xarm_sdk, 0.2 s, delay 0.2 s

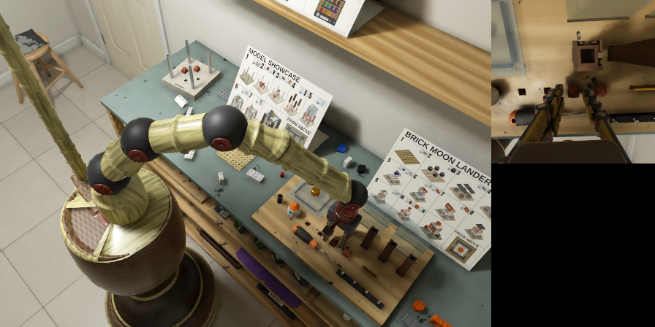R 529 -496 62, -1 0 -100, 15 -99 -1, 36. Base. Camera -52 -788 1298, 35 47 -81, 79 -61 -1
arm.set_servo_cartesian([529.5, -496.3, 62.3, -179.7, 0.4, 8.8])
arm.set_gripper_position(230)
base.move(0.0, 0.0, 0.0)

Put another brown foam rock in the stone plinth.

arm.set_servo_cartesian([530.4, -496.2, 44.5, -180.0, 0.1, 8.8])
arm.set_gripper_position(89)
